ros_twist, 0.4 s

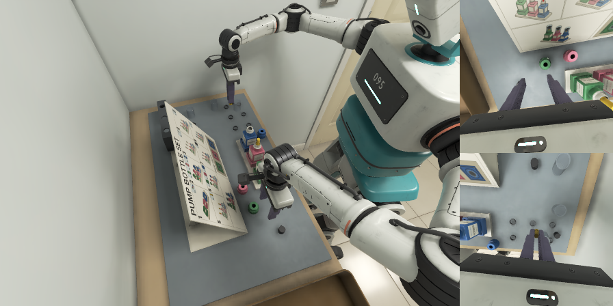R 521 -304 111, 0 0 -100, 20 -98 0, 11. L 420 196 92, -1 0 -100, 25 -97 -1, 58. Base. Camera 541 467 754, -1 -59 -81, -100 3 -1

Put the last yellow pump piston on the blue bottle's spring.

right_twist: {linear: {x: -0.079, y: 0.230, z: 0.098}, angular: {x: 0.00, y: 0.00, z: -0.23}}
right_gripper: {position: 0.008}
left_twist: {linear: {x: 0.075, y: -0.055, z: -0.059}, angular: {x: 0.01, y: 0.00, z: 1.11}}
left_gripper: {position: 0.058}
cmd_vel: {linear: {x: 0.000, y: 0.000}, angular: {z: 0.000}}
